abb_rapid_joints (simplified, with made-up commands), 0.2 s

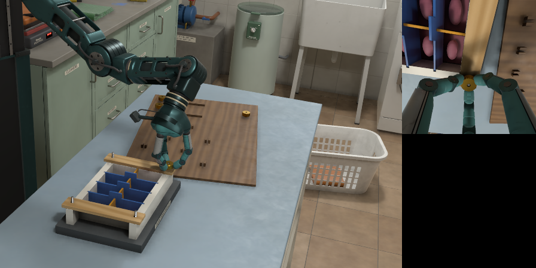R joints -9 53 50 -41 -104 -93, 633 13 89, 1 0 -100, -4 100 0, 20, tips 0 -18 152, 16 9 151, -15 9 152. Torso joints 700. Base. Camera 1448 -983 800, -53 73 -44, 79 61 8
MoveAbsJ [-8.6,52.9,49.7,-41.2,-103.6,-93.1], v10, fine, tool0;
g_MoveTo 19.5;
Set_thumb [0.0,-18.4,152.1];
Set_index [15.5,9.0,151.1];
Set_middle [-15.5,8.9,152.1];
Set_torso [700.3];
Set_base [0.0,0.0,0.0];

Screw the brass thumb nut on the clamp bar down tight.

MoveAbsJ [-8.1,59.8,35.1,-38.9,-107.9,-76.0], v300, fine, tool0;
g_MoveTo 4.3;
Set_thumb [0.0,0.7,141.9];
Set_index [-3.5,-3.0,139.1];
Set_middle [6.6,-4.7,138.1];
Set_base [0.1,0.0,0.0];
